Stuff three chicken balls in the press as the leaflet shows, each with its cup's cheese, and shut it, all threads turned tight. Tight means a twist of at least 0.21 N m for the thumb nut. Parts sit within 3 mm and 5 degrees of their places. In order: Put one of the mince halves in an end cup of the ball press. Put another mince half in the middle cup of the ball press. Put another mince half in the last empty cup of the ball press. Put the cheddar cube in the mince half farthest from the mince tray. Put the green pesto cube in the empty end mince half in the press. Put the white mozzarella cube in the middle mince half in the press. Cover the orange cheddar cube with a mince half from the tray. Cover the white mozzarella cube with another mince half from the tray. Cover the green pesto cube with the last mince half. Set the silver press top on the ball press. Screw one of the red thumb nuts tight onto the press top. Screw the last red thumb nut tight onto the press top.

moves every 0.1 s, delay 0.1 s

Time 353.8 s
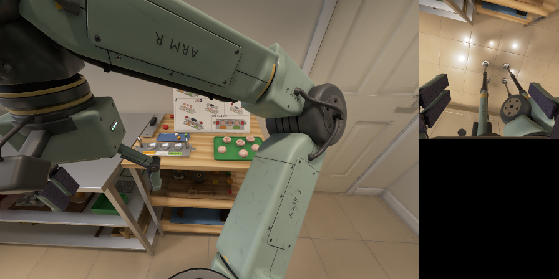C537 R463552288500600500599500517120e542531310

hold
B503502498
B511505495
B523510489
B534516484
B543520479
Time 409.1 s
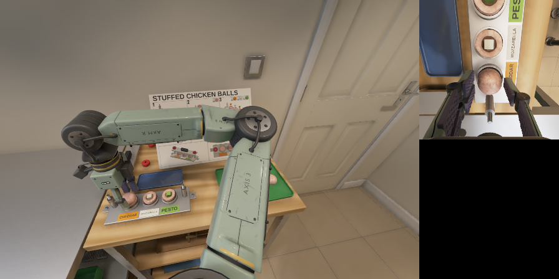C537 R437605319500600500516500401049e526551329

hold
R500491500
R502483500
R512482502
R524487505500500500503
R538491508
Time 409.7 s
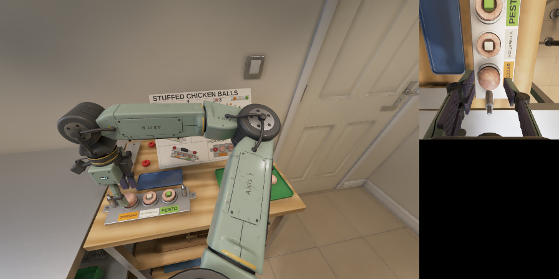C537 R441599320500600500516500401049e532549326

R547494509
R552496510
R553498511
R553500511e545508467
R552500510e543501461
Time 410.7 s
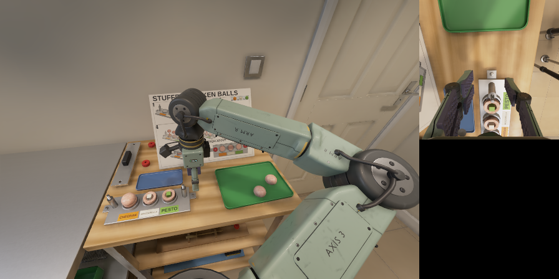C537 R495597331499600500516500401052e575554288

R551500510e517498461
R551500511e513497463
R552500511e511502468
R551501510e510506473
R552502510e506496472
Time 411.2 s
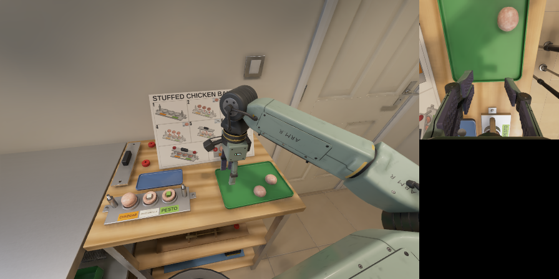C537 R521596336500600500516500401052e582555272

R552502511e504495475
R551503511e504503483
R551506510
R548509510
R535511507
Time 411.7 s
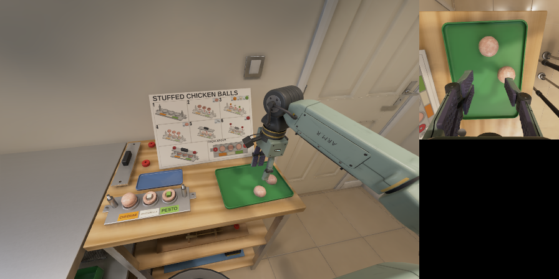C537 R549598341499600500516500401052e584556261

R520512505
R509508503
hold
hold
R499500500
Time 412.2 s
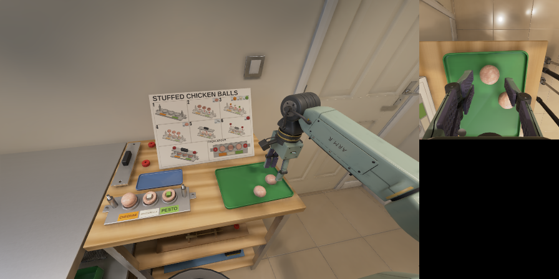C537 R560602344500600500516500401052e586560259

R499502500
R500509500
R500516499
R500520500
R500520500
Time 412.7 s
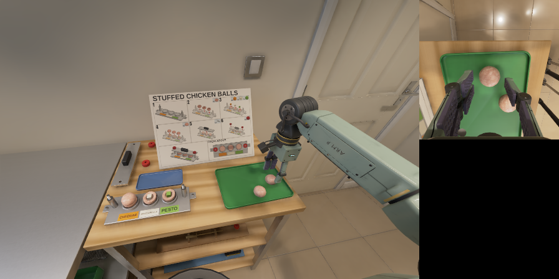C537 R560607344500600500516500401052e586563259

R500513500
R500506500
hold
hold
R500499500501500500487
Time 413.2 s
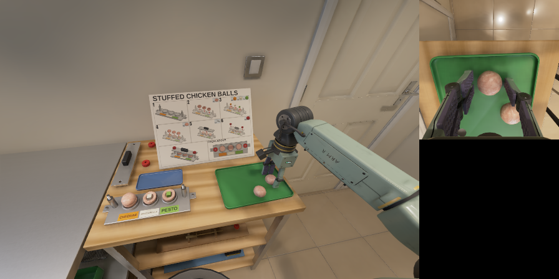C537 R560612344500600500516500401052e587565259

hold
hold
hold
R500499500
R500493500499500500497
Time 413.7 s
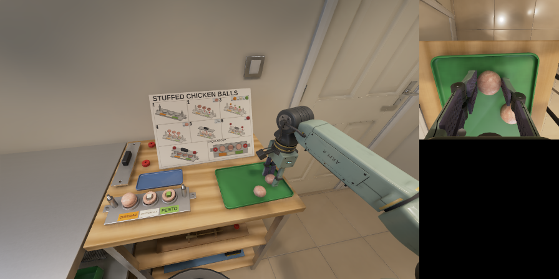C537 R560612344500600501516501401040e587565258

R500486500
R500483500500500500496
R500484500500500500509
R500490500
hold
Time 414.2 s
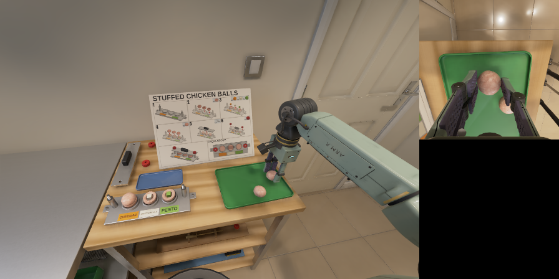C537 R560605344500600500516500401039e586561259

hold
hold
hold
R498490499
R493479498
R479472496
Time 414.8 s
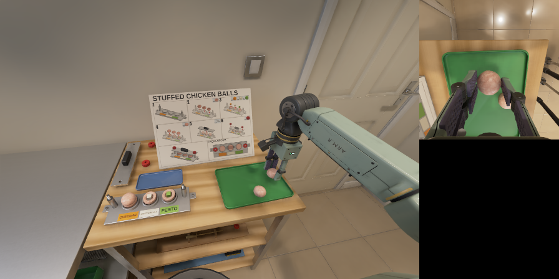C537 R559600343500600500516500401040e585559259

R464471493
R453476491
R450484490
R447490489500500501500
R445494489e491484515
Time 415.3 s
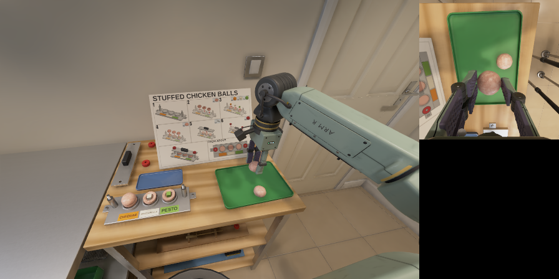C537 R537589339501600500516500401040e582551263

R445497489e489483517
R445499489e488486522
R444500489e489499533
R444500489e487500537
R445501489e482493535
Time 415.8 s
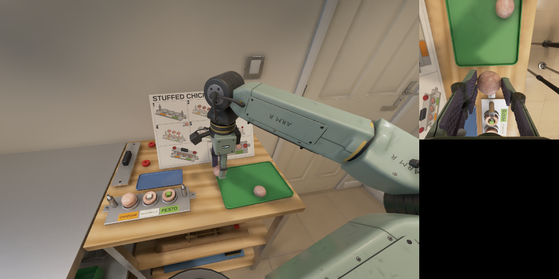C537 R504588332501600500516500401040e575544279

R444501489e478496541
R444501489e475499544
R445503490e471503546
R446505489e467502544
R445508489e462507546
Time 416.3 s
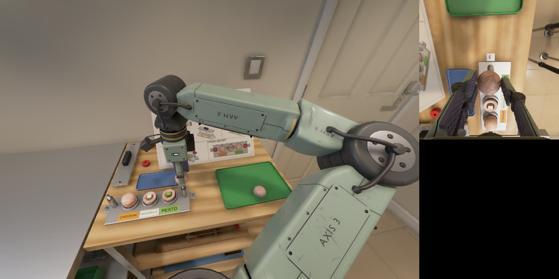C537 R474590326501600500516500401040e560542302

R447513489e460507542
R452519491e461515540
R467526494e473518529
R483530497e487516516
R494524499e497511507
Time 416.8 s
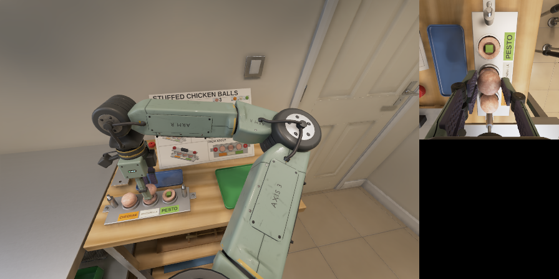C537 R453601322501600500516500401040e543549320

R499515500e501506502
R500507500
R501503500500500500510
hold
hold
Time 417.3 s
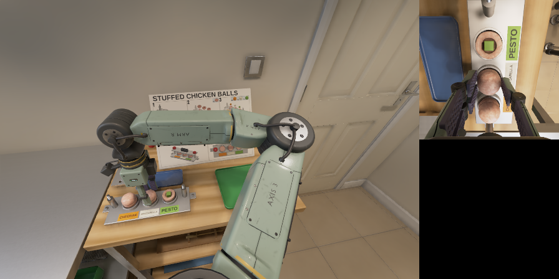C537 R453605322500600500516500401044e543551321

R500500500
hold
hold
R500490500500501500500
R502480500500503500500
R513477501500507500500
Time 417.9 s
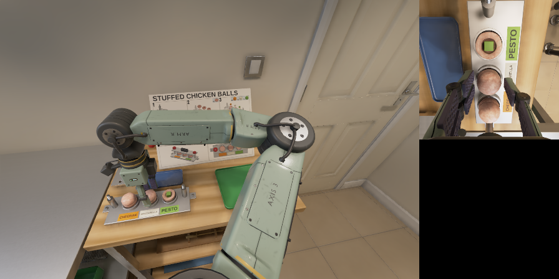C537 R453604322500600500516500401050e543550320

R527479503500512500500
R541483505500514500500
R550489505499514500500
R555494505499514500500
R556496505500514500500
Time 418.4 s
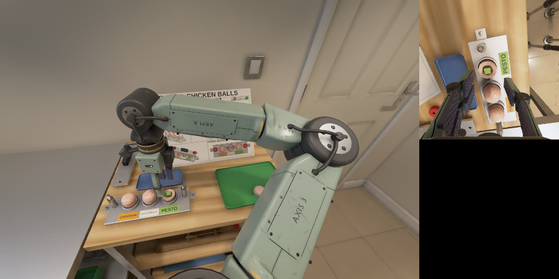C537 R472594324499600500492500400050e562550304

R556498505500515499500
R556499505500514499500
R557500506500514499500e527499448
R556500506500514499500e522495447
R556501505500514499500e518501452
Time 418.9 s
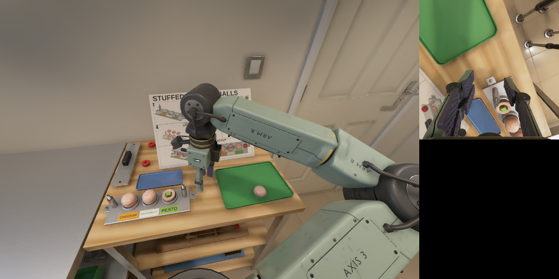C537 R503593327499600500466500406050e579553278

R555503505499514499500e512496454
R556504506500515499500e509496456
R556506505500515499500e508503462
R553511505500514500500
R548516505500513499500
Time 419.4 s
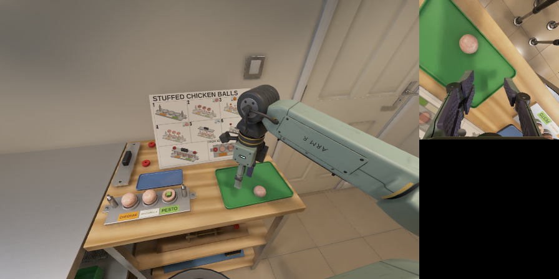C537 R533595329499600500442500419050e585555256

R535518504500510499500
R519518502500506499500
R507512501
hold
hold
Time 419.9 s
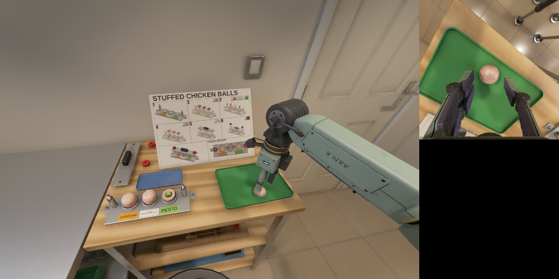C537 R546603331500600500432500427050e586559252

hold
R499509501
R500518501
R500521500
R500519499
